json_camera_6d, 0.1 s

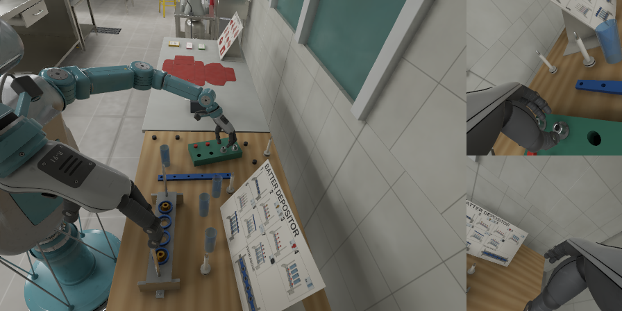R -161 92 335, -11 72 69, 98 19 -4, 96, tips 15 -12 123, 21 106 124, 4 106 125. L -43 -61 1169, -11 72 69, -91 -35 22, 33, tips 15 -23 124, 24 -71 125, 7 -71 126. Base. Camera 856, 11 -72 -69
{"right": {"position": [-0.161, 0.092, 0.335], "rotation": [0.157, -0.674, 0.722, 0.982, 0.186, -0.040], "gripper": 0.096, "thumb": [0.015, -0.012, 0.123], "index": [0.021, 0.106, 0.124], "middle": [0.004, 0.106, 0.125]}, "left": {"position": [-0.043, -0.061, 1.169], "rotation": [-0.396, 0.602, -0.693, -0.911, -0.350, 0.217], "gripper": 0.033, "thumb": [0.015, -0.023, 0.124], "index": [0.024, -0.071, 0.125], "middle": [0.007, -0.071, 0.126]}, "base": [0.000, 0.000, 0.000]}

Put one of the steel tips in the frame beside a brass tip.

{"right": {"position": [-0.161, 0.092, 0.335], "rotation": [0.157, -0.673, 0.722, 0.982, 0.186, -0.040], "gripper": 0.096, "thumb": [0.015, -0.012, 0.123], "index": [0.021, 0.106, 0.124], "middle": [0.004, 0.106, 0.125]}, "left": {"position": [-0.045, -0.046, 1.183], "rotation": [-0.396, 0.602, -0.693, -0.911, -0.349, 0.218], "gripper": 0.032, "thumb": [0.015, -0.024, 0.124], "index": [0.024, -0.069, 0.125], "middle": [0.007, -0.069, 0.126]}, "base": [0.000, 0.000, 0.000]}
